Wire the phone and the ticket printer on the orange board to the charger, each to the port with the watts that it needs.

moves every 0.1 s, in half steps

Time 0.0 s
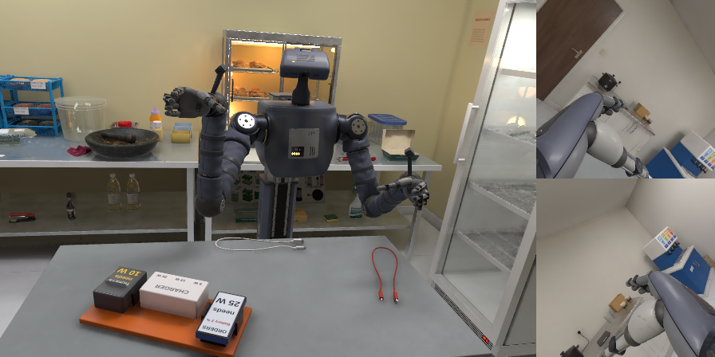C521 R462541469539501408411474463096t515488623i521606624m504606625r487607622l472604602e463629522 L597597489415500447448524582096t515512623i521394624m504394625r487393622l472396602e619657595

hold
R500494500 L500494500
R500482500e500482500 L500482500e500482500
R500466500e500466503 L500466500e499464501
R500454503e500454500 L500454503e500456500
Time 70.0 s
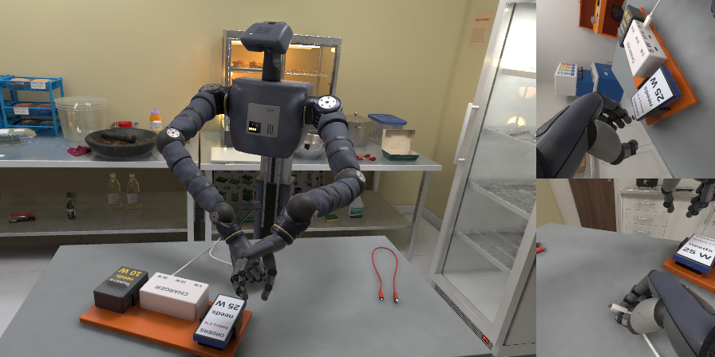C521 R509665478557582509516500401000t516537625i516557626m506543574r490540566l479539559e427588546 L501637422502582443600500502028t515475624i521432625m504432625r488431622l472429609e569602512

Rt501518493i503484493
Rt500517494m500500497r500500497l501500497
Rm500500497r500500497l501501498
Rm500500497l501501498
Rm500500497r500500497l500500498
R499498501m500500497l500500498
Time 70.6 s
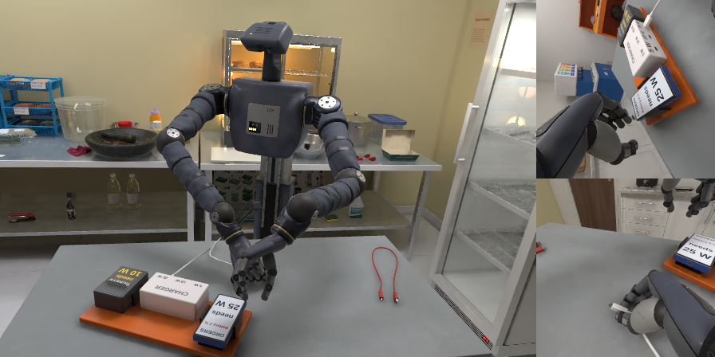C521 R509665478557582509516500401000t517538624i516556625m506544568r490540560l479540554e427588546 L501637422502582443600500503028t515475624i521432625m504432625r488431622l472429609e569602512

R499476501m500500497r500501497l500500498
R499446501t500514495i502487495m500500497l500501498
R499414504t500509497i501492497m500500497l500501498
R495400509503504497500t500507498i501493498m500501498r499501499e459444503
R492414512512514487500t500508497i501492497
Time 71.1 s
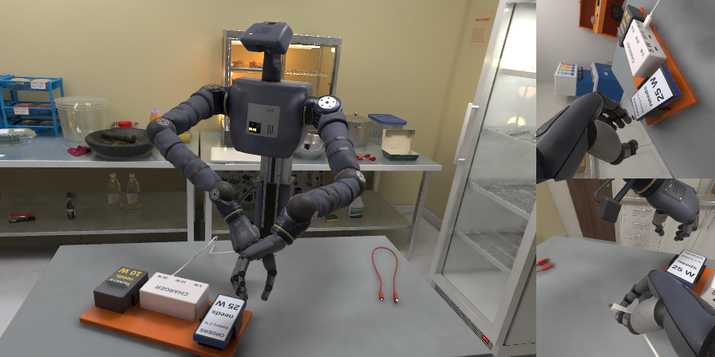C521 R508646479559580509513501401000t516538624i516557626m506545564r490541557l478541551e420580547 L501637422502582443600500502028t515475624i521432625m504432625r488431622l472429609e569603512

R489438512522524477500t501510497i502490497r500501499l500501500
R488462510523528472500t501512496i502488496r500502499
R489478509524530471500t500508498i501492498
R490490507526530472500t500507498
R489494506525530474500r500500501
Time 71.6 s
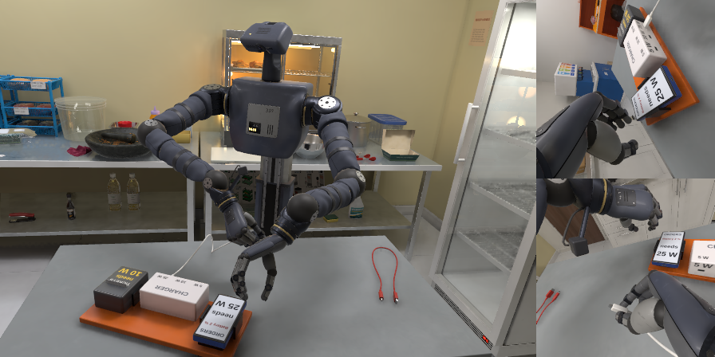C521 R506638482579561506488524404000t515537625i516557626m506545563r490543556l478542551e411584552 L501637422502582443600500502028t515475624i521432625m504432625r488431622l472429609e569603512

R487500505523530472500m500500501
R487506505524530471500e485532522
R487508502526530472500e489530520
R487510499525530474500
R486516498525530474500
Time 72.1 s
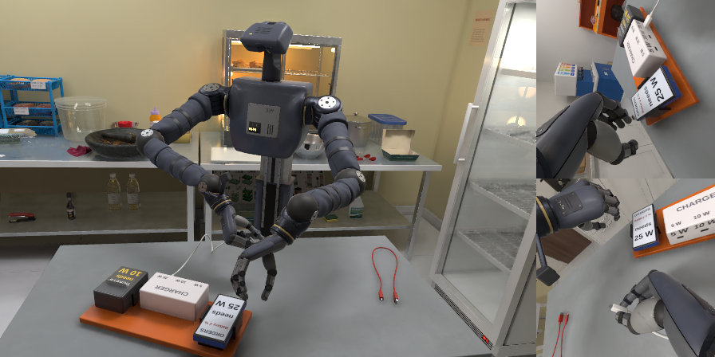C521 R503639481592538492472551419000t515537625i516557626m506545564r490543557l478542551e407593558 L501637422502582443600500502028t515475624i521432625m504432625r488431622l472429609e569602512

R486518495523530472500
R487518491523530472500
R485520486525530474500
R485520484526530472500
R487520482524530471500
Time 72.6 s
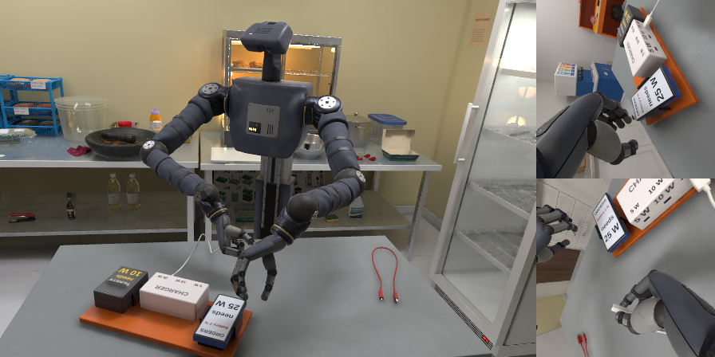C521 R499643477594517472469576443000t515537625i516557626m506545564r490543557l478542551e408605564 L501637422502582443600500502028t515475624i521432625m504432625r488431622l472429609e569602512

R487522479523532472500e515530511
R486522476525532474500 L497500503
R486522474525530474500 L482502508500508500500
R488522472525530474500 L464508515500514500500
R488522472525530474500 L455518519500518500500
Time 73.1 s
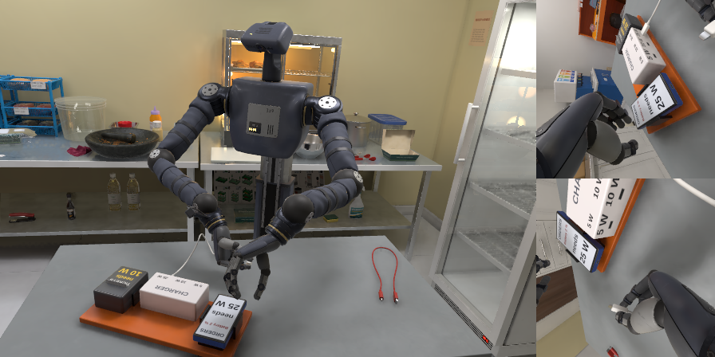C521 R495649469585504447478593471000t515537625i516557626m506545564r490543557l478542551e414612566 L495638424497582443600500495028t515475624i521432625m504432625r488431622l472429609e567603512

R488520472523530472500 L458528519500522500500
R490518472522530474500e536530506 L467534515500520500500
R490518472522528477500t502507498l501499501e540528504 L479538511500518500500
R490518469519524479500 L488538508500516500500
R489518465515520484500 L493534504500512500500
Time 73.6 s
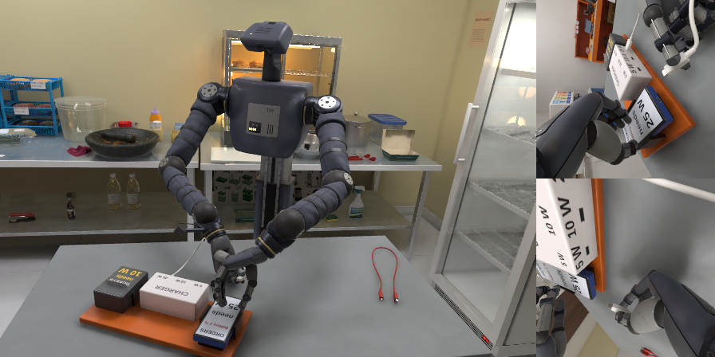C521 R491654460569499427496600494000t516537625i516557626m506545564r490543557l479541552e423619567 L488648427488582444598500478028t515475624i521432625m504432625r488431622l472429609e560604512

R486518462510512490500 L494530503501510501500
R486516462504506496500 L499526501501508501500
R489512468501502499500 L499520501
R494508478t500508498i501491497 L501520501499502499500
R495504487t500507498i501492497 L503520500500502497500i501497501
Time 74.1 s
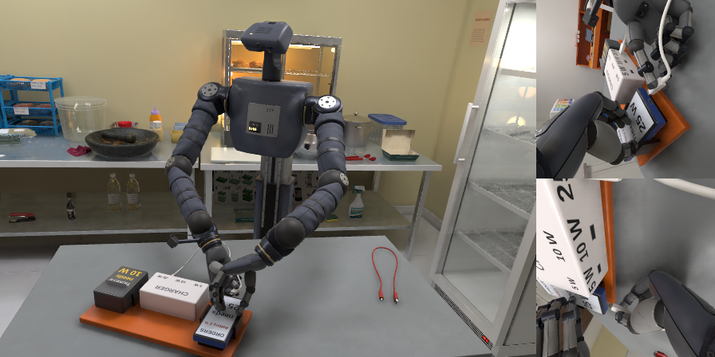C521 R489657452566498425499600497000t516537625i516557626m506545564r490543557l479541552e430617562 L487651428483581444596501473026t515475624i520435625m504432625r488431622l472429609e557605513

R498502493
Li501496501
L504520498i502495501
hold
Li502494502
Li502494502
R498504496
R498506493 Li502493502
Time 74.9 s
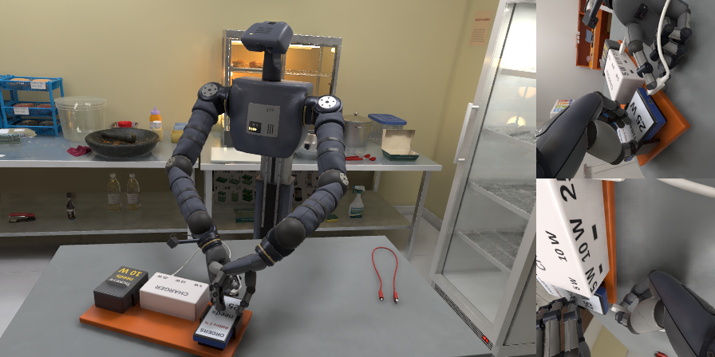C521 R489657452566499425499600497000t516537625i516557626m506545564r490543557l479541552e430616561 L487651428483581444596501473027t515475624i520434625m504432625r488431622l472429609e556605513

hold
Li503492502
hold
hold
R498504493507490501500 Li503492502
R498504490516482501500
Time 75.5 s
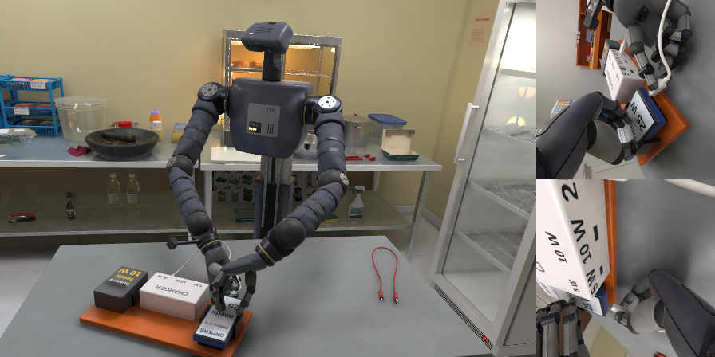C521 R488658451568500427499600499000t516537625i516557626m506545564r490543557l479541552e431615560 L488651427483581444596501473027t515475624i521434625m504432625r488431622l472429609e556605513

R501500490514480499500t501508497i502491497 Li502491502
R503502491511482500500i501492497
R501502493507490501500 Li502490502
Rt500507498
hold
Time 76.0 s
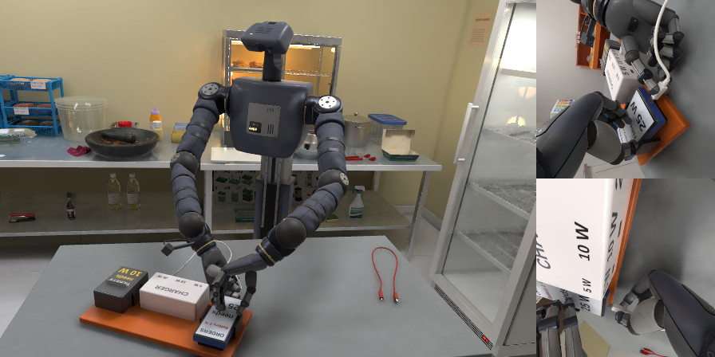C521 R489658450576506436498600508000t516537624i516557625m506545564r490543557l479541552e436611555 L488651427483581444596501473027t515475624i521433625m504432625r488431622l472429609e556605513

hold
Li502490502
hold
R498502496 Li502489501
hold
R498502493
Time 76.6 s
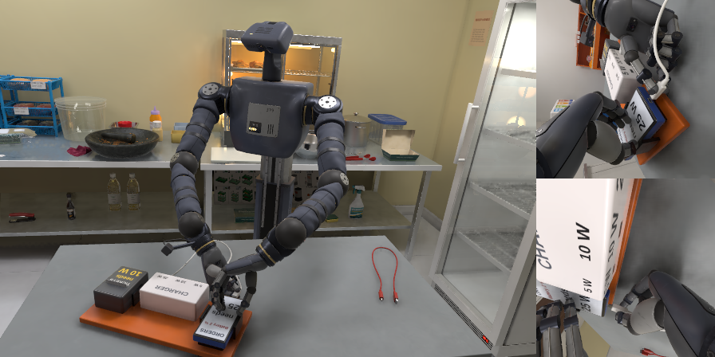C521 R489658450576507436498600508000t516537625i516557625m506545564r490543557l479541552e436611555 L488651427483581444596501473027t515475624i521432625m504432625r488431622l472429609e557605513

R498502493
R497502492
Re500492492
R496502493 Li503490502
Rt502509498i502491497
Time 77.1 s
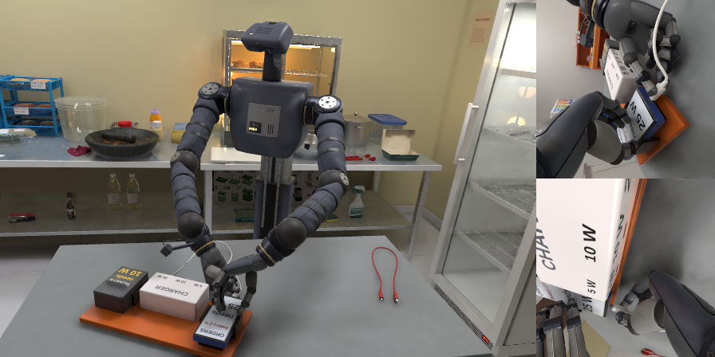C521 R489658449576507436498600508000t515537624i516557625m506545564r490543557l479541552e436609554 L488651427483581444596501473028t515475624i521432625m504432625r488431622l472429609e556605513

Rt502511497i502489496m500500499r500500499l500501499
Rt503512496i502487495
R497502494501500499500t503514495i502485494 Li503490503
R493502493503498497500t503516494i503484493m500500499
R491502492501494496500r500500499
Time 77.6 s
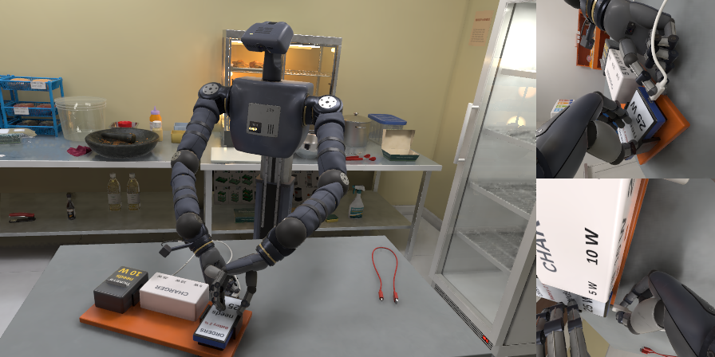C521 R489657449577506437499600509000t515538624i516557625m506545563r490543557l478542551e437609553 L488651427483581444596501473027t515475624i521432626m504432625r488431622l472429609e557605513

R493502490501496496500t503515495 Li503489502
Ri503484494
hold
Li502489501
Rt504517494i503480492
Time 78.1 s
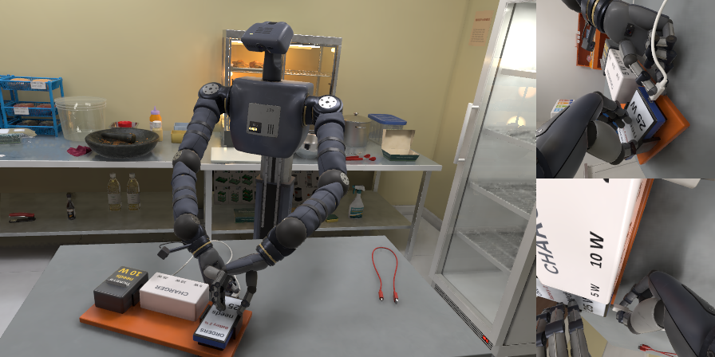C521 R489657449578505438500600509000t515539624i516557625m506545563r490543556l478542551e438608553 L488651427483581444596501473028t515475624i521432626m504432625r488431622l472429609e557605513

R492504488504496501500t505525489i505472486
R492502485507492498500t506526488
Rt507526488i506472486 Li503489501
R495500490
Li503489501
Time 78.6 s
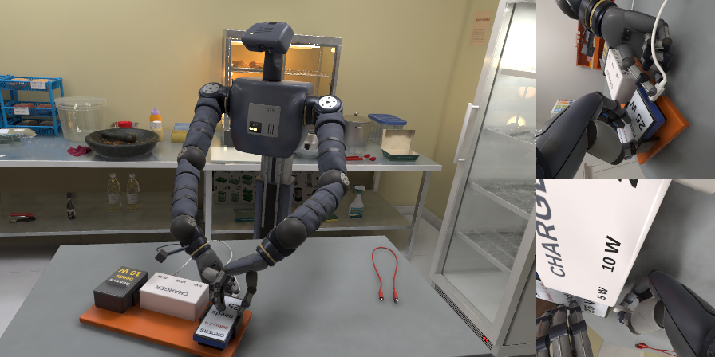C521 R488658448581507441501599512000t513540624i516557625m506545563r490543556l478542551e443604549 L488651427483581444596501473028t515475624i521432625m504432625r488431622l472429609e557605513

R494500492500500500500
hold
Rt509525488
hold
hold
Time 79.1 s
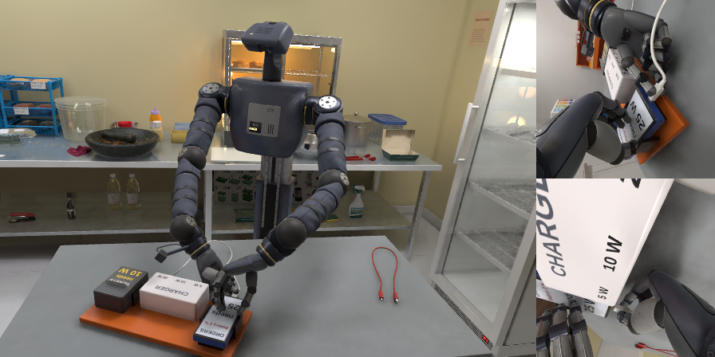C521 R488657448581507442501599512000t514540624i516557625m506545563r490543556l478542551e443603549 L488651427483581444596501473028t515475624i521431625m504432625r488431622l472429609e556605513

R491500486507504498500 Li503490502
R491498483511506497500
R492498485507506498500
R491498486t511525489
Li503492501
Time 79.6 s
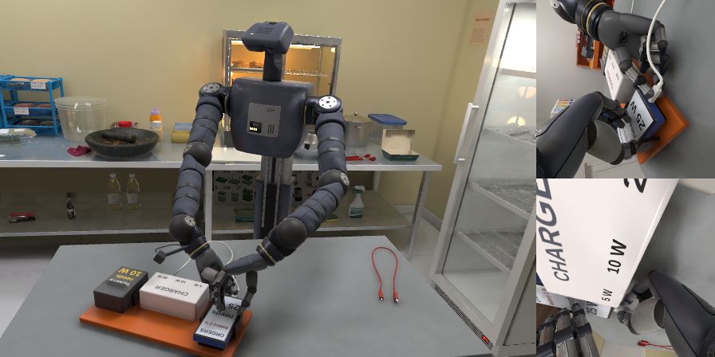C521 R488657447580509441502598518000t513540624i516557625m506545563r490543556l478542551e448599546 L488651427483581444596501473028t515475624i521431626m504432625r488431622l472429609e556605513

hold
hold
R496500493
R499502499
R499504501
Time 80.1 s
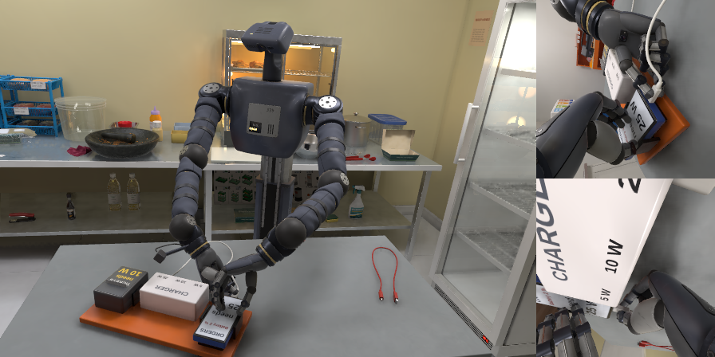C521 R488657448580509440502598517000t515539624i516557625m506545563r490543556l478542551e445601548 L488651427483581444596501473028t515475624i521432625m504432625r488431622l472429609e556605513

R500504503t504527488 Li502492502
Rt503524490i505476489 Li502491502
Rt503526488i505474487
Rt504528487i506473487
hold
Rt504527488i505473487 Lt500502500i502488502m500498500r500498500l500498500
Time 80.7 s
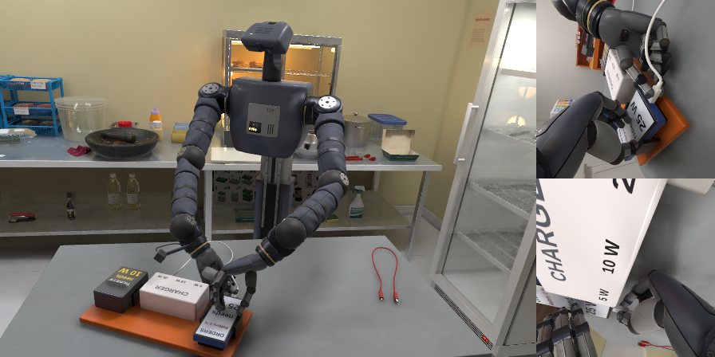C521 R488657448579509440502598517000t514539624i516556625m506545563r490543556l478542551e443603549 L488651427483581444596501472028t515475624i521432625m504432625r488431622l472429609e557605513

R501504499t503519492i504481491m500500502r500499502l500499501e497494497 L500520500i502487502
R500504497t502503498i501496498m500499504r500499504l501499502e498492496 L500518500r500498500l500498500
Rt501491500i498506499m500500508r500498508l501498507e504492496 L500514500i502487502
R494502495t500489501i496508500m500500506 L500512500i502487501
R489500500t500490501i497508500m500500506r500499505l500499504 L500506500i502488501
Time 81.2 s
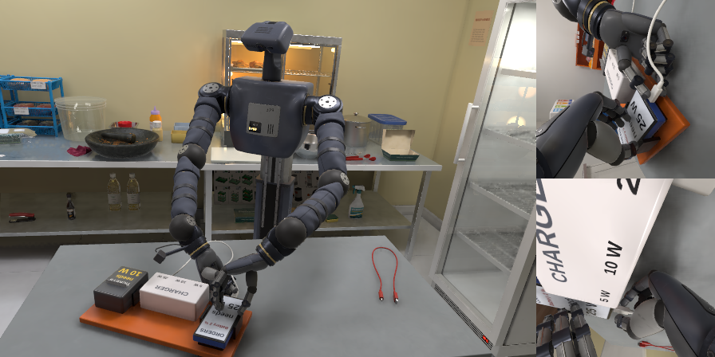C521 R488657447579509440502598517008t515531624i516563625m507545571r490540564l479540558e444601548 L488651427483581444596501473034t515476624i521426626m504430625r487429622l472427609e557604512

R479498511t500496500i498504500m500499504l500500502e448514515 L503498500
R467498524i499500500e423516524 L504486498i501495500
R460490531501498501500t500501500l500500501e420508527 L507472498i501500500
R463466528503490508500 L510460498i499508499
R470442524503484517500 L513458498i498509499
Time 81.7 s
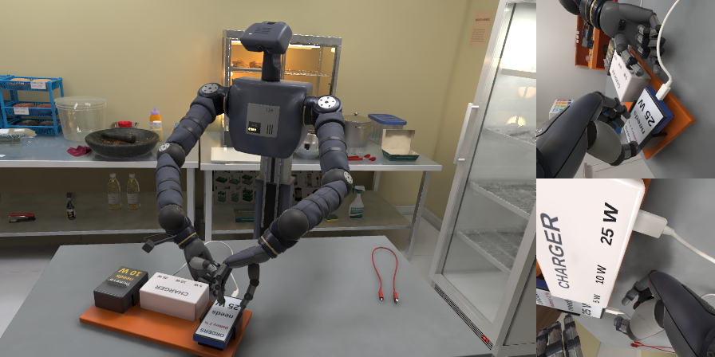C521 R478652454581513443497598519010t515529624i515565625m507544574r490540566l479539559e426602553 L490644427484582445596500473035t515477624i522424626m504430625r487429622l472427609e559603512

R477424516505480524500 L514460497i498508499
R482418511508478527500 L511466497
R486426506508478524500 L508472497
R489440506506482520500 L506478497
R493456504503488514500 L504482498
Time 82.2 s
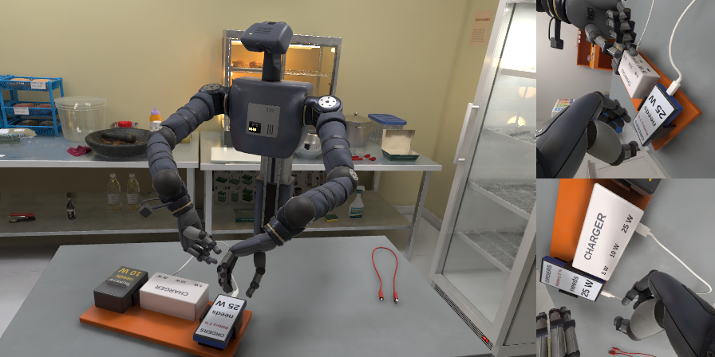C521 R474634457585534459473594522010t515529624i515565625m507544574r490540566l479539559e419588549 L492636426485582445596500473032t515477624i521430625m504430625r487429622l472427609e563601510

R496468502503492508500 L503488500
R499484501502494504500 L500494500
Re500490497 L500498500
hold
hold
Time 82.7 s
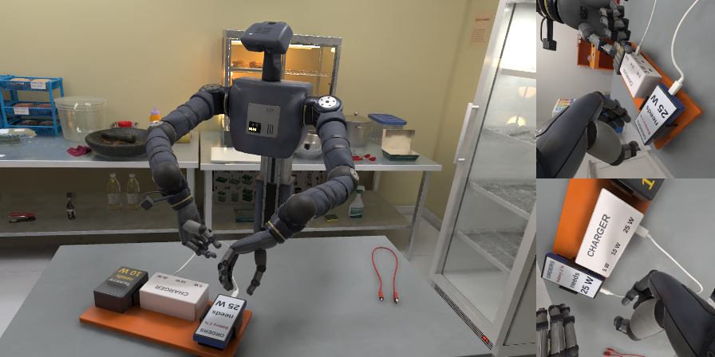C521 R474631457585537463470593522010t515529624i515565625m507544574r490540566l479539559e419584548 L493635426484582445596500473032t515477624i521430625m504430625r487429622l472427609e563600510

hold
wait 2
R500498503
hold
R500498503
hold
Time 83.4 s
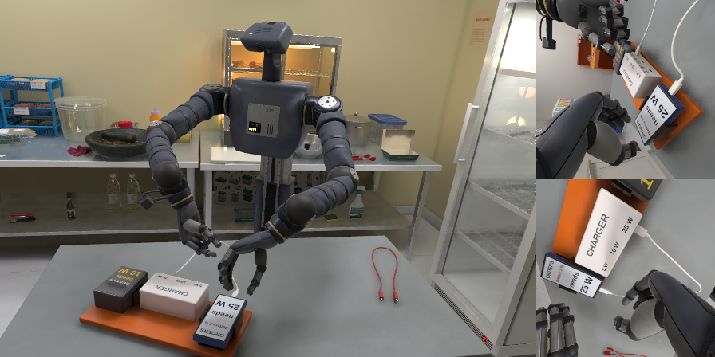C521 R474631458585537462470593522010t515529624i515565625m507544574r490540566l479539559e419584548 L493635426485582445596500473032t515477624i521430625m504430625r487429622l472427609e563600510

hold
Li500499500
Lt500506501i500493501m500505497r500502499
Lt500517502i498481502m501518483r501517490l502509498
Lt500528500i496475500m502526463r502527474l506527485
Lt500528498i495474497m501517462r502527458l507533467
Lm501506471r502512462l503521459
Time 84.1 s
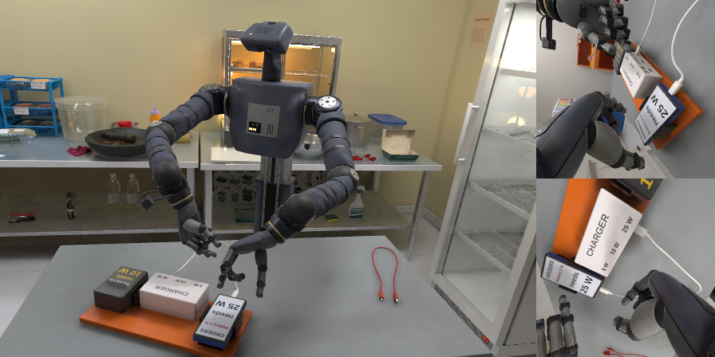C521 R474631458585537462470593522010t515529624i515565625m507544574r490540566l479539559e419584548 L493635426484582445596500473060t515504625i517402626m506456589r490458593l478456592e563600510

Lt500509498r501503477l501505469
Lm500501493r500500492
Lr500500495l500499494
Lt501499501i500502501r500499496
R500500500492498506500 L506500503506494503500t500491502i499515502
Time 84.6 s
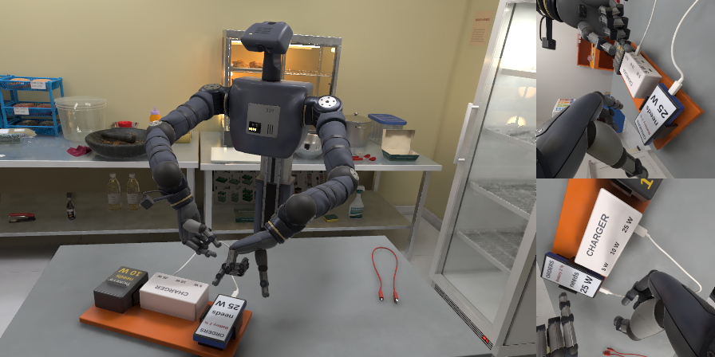C521 R474631458585537463470593522010t515529624i515565625m507544574r490540566l479539559e419584548 L493635426484582445596500473071t515512623i515395624m506457574r490460567l479461560e563600510

R499498499481496515500 L514500505514482505500t500488502i500517502
R494498497468494528500 L529502510524468509500t500487501i500513500
R491498497456490538500 L544504517533456514500t500491500i500509499
R494496497451484544500 L557504521536450517500i500511500
R493494496449482546500e472472510 L566504523536446517500t500496498i500506500
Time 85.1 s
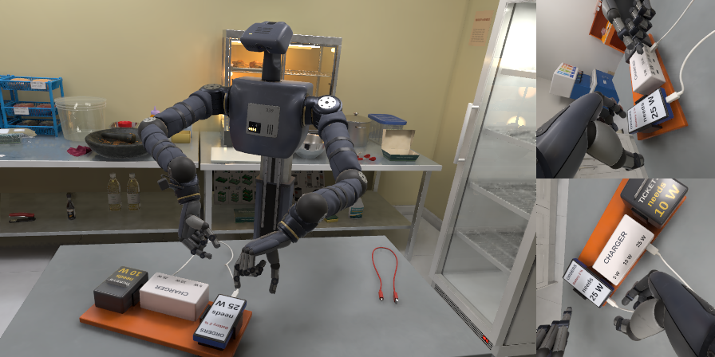C521 R472631457577546456444582488010t515529624i515565625m507544574r490540566l479539559e411581551 L502636430491592462599513507044t515496625i515418625m506457574r490460567l479461559e572604513

R491492495452478546500e478478509 L573506527535442519500t500491499i500505500
R488494495454476547500e483488509 L578508531532440519500t500489500i500504500
R488494495455474548500e489492506 L582506532529440519500t500499500i500502500
R487492493457470550500e489496506 L586506536529440519500t500496500i500508499m501500499r500500498l500500499
R487490491459468550500e490496505 L591508538528438520500i500501500m500499500r500500499l501500500
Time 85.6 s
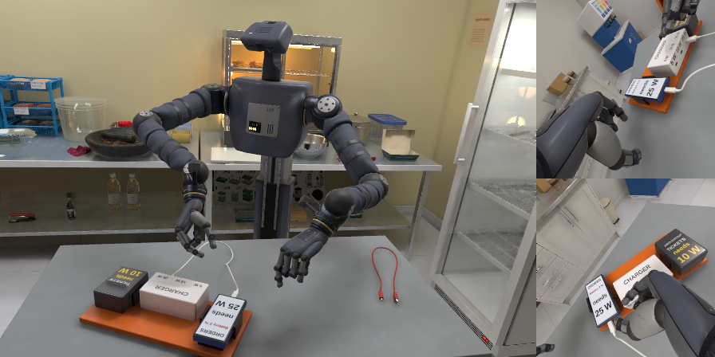C521 R469630455565558451425536444010t515529624i515565625m507544574r490540566l479539559e407577553 L524638440488598485576519563032t515488624i515425625m506457574r490460566l478461559e593609525

R487492491461468551500e490496505 L593508538523436522500t500495500
R487492491464468551500 L595508539521436522500t500498500i500500501m500500501l500500501
R486492492466466551500 L596508540519436521500t501493499i501507499m500500499r500500499l500500499
R486490492466464551500 L595510542518436519500t500498500i500499500m500500501r500500501l500500501
R484494491468462552500 L595512542515436519500m500500501
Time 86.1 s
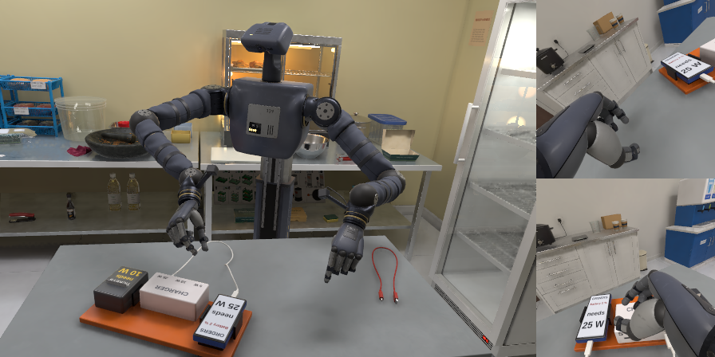C521 R465628452550569448446478419010t515529624i515565625m507544574r490540566l479539559e404577555 L550641451474596492522514597023t516480624i516428625m506456574r490460565l479461559e613611544

R484494491471462552500e490498507 L593512540512434519500m500500501l500500501
R484494491471460552500e490496507 L592514539512434519500
R487496491474458552500 L588518541509434519500
R486498492476460552500 L584518539506432517500
R486496492478458550500 L581518537503430514500
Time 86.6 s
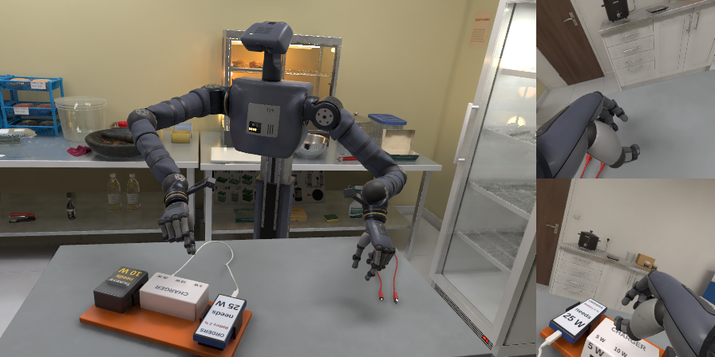C521 R460627450534576445500442419010t515529624i515565625m507544574r490540566l479539559e401576557 L575644462465591480459504591026t515482624i515424626m506457575r490460567l479461560e620614564

R487498491479456552500 L575520534501430514500
R488500492481456553500 L568524533496432513500
R488502492484456553500 L561526529495432512500e455552540
R487504493486454553500 L550526525493434507500e449548526
R490506493488454551500 L539526520490440505500e444546516
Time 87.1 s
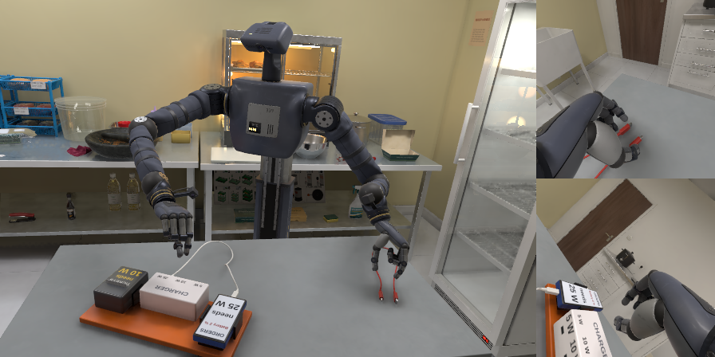C521 R456627447518580443561446442010t515529624i515565625m507544574r490540566l479539559e402584559 L593649469475586455412500548026t515482624i515424626m506457575r490460567l479461560e610627577

R491508495491454551500 L529528516490450505500
R491510495492452553500 L524530512492458503500
R494508495495454550500 L519530506496470502500
R498510496499456545500 L511530502497484500500
R496512496500462538500 L506522500
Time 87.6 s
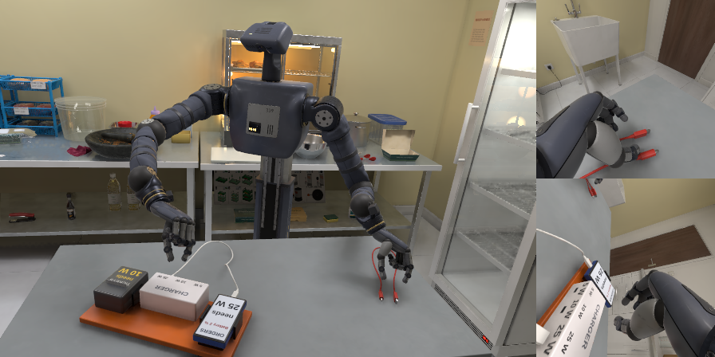C521 R453630446504582442596481481010t515529624i515565625m507544574r490540566l479539559e411583551 L600656471490582443401500517026t515482624i515424626m506457575r490460567l479461560e599635579

R497516497501470531500
R497520497501480523500
R497524497501488514500
R497520500
hold
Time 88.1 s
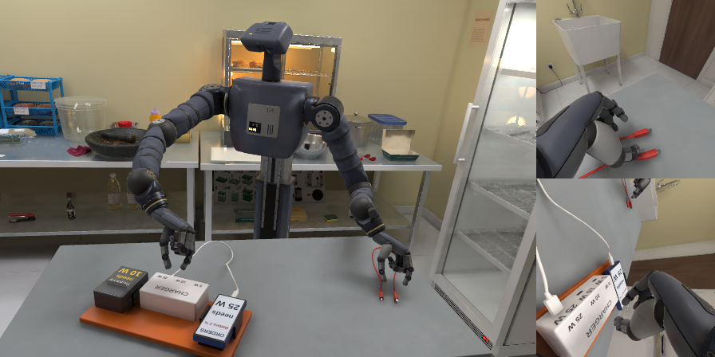C521 R453636445500582443600499498010t515529624i515565625m507544574r490540566l479539559e420581547 L600657471491582443401500516026t515482624i515424626m506457575r490460567l479461560e599635580

R499502501
hold
Lt500499500i500501500
L503506491500502500500t500495500i500505500
L505516477500504500500
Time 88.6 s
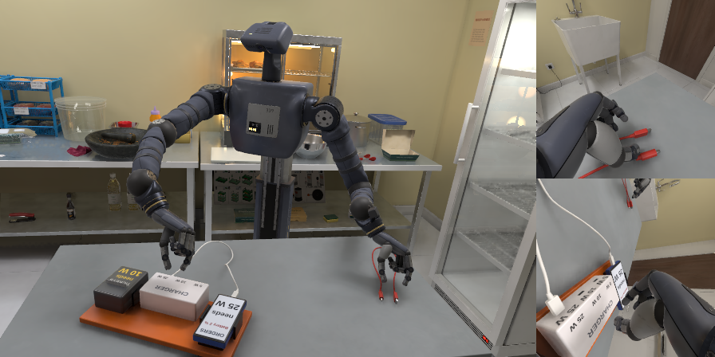C521 R452636445499582443600499498010t515529624i515565625m507544574r490540566l479539559e420582547 L600658471490582443401500517024t515480624i515426626m506457575r490460567l479461560e599635579

L505524474501504501500t500495500i500506500e505496483
L501530479500504500500t500496500i500506500
L498528487t500497500i500506500
L498522493t500496500i500506500
L500512497t500496500i500506500
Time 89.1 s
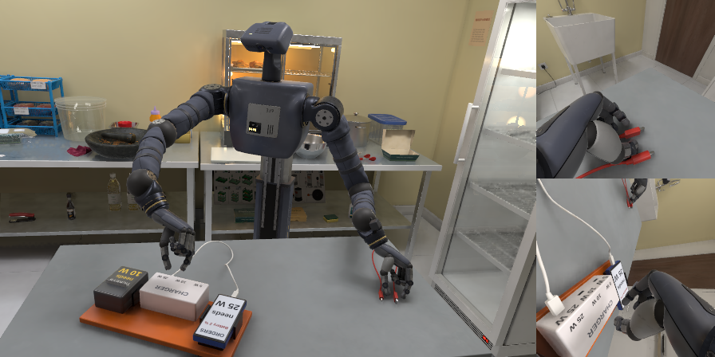C521 R452636445499582443600499498010t515529624i515565625m507544574r490540566l479539559e420582547 L601665466489582444402500519013t515474624i516435626m506457575r490460567l479461560e598636576

L500506500t500496500i500506500
Lt499496500i500506500
Lt499496500i500506500
Lt499496500i501507500
Lt499495500i501507500
